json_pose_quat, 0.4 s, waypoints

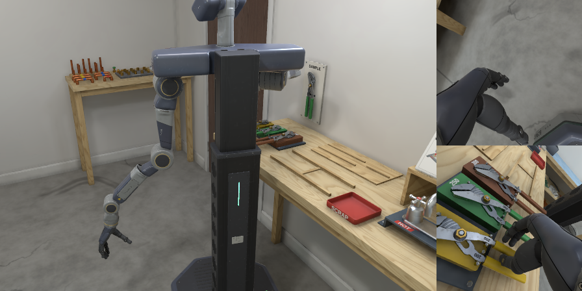R 410 -226 900, 0 1 -100, -98 -22 0, 21, tips 15 28 125, 24 65 126, 6 65 126, -10 42 57, -22 41 51. L 107 468 496, -9 -47 -88, -15 -87 48, 96, tips 15 12 123, 21 -106 124, 4 -106 125, -13 -107 122, -28 -104 102. Base. Camera -1329 365 1612, 88 -22 -41, -24 -97 0
{"right": {"position": [0.410, -0.226, 0.900], "rotation": [0.002, -0.781, 0.625, 0.004], "gripper": 0.021, "thumb": [0.015, 0.028, 0.125], "index": [0.024, 0.065, 0.126], "middle": [0.006, 0.065, 0.126], "ring": [-0.010, 0.042, 0.057], "little": [-0.022, 0.041, 0.051]}, "left": {"position": [0.107, 0.468, 0.496], "rotation": [0.246, 0.965, -0.082, -0.026], "gripper": 0.096, "thumb": [0.015, 0.012, 0.123], "index": [0.021, -0.106, 0.124], "middle": [0.004, -0.106, 0.125], "ring": [-0.013, -0.107, 0.122], "little": [-0.028, -0.104, 0.102]}, "base": [0.000, 0.000, 0.000]}

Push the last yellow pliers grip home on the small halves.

{"right": {"position": [0.408, -0.218, 0.900], "gripper": 0.022, "index": [0.024, 0.064, 0.126], "middle": [0.006, 0.066, 0.126], "ring": [-0.010, 0.041, 0.061], "little": [-0.022, 0.040, 0.054]}}
